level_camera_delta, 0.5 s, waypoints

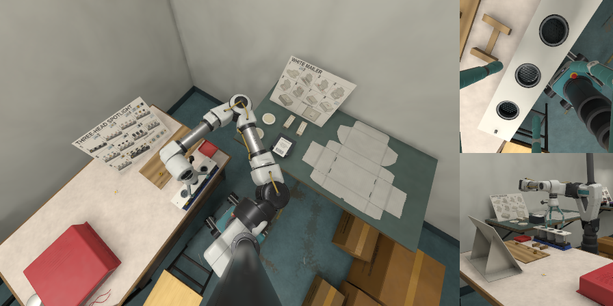R -187 849 152, 0 100 0, 81 0 -58, 118, tips 0 -65 199, 56 33 200, -57 33 199. Base. Camera 988, 0 93 36, 100 0 0

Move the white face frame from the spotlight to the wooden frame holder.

R500526501500500500500t500500500i500500500m500499500 B500500500
